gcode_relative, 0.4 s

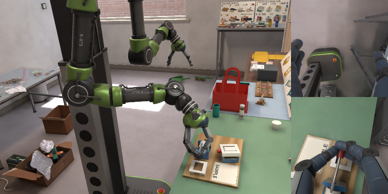R 406 -266 89, 17 -67 -72, -98 -20 -4, 0, tips 0 -10 144, 12 1 143, -12 13 147. L 223 548 140, 4 10 -99, 99 -17 3, 126, tips 0 75 145, 12 -74 147, -12 -74 147. Base. Camera 457 -997 648, -27 87 -42, 96 26 -8

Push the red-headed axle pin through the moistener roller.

T1 G91 G1 X-0.6 Y-3.4 Z-18.1 A-0.1 B-1.0 C0.1 S0.0
T1 M100 (thumb) 0.0 -1.3 1.0
T1 M100 (middle) 0.0 -1.7 -0.9
